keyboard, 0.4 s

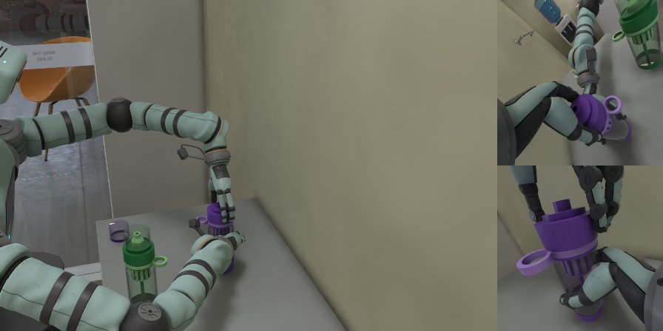R -68 729 1089, -42 56 72, 86 0 51, 59, tips 14 5 104, 19 75 105, 4 78 105. L -63 634 1082, 0 100 0, -39 0 92, 67, tips 15 -1 104, 17 -81 106, 2 -81 106. Base. Camera 1606, 0 43 90, 100 -1 0

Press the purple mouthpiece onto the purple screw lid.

R> s1 z21 thumb -1 -12 -1 index -1 12 -2 middle 0 8 0 L> r9 z13 thumb -1 8 0 index 0 -4 0 middle 1 -6 0
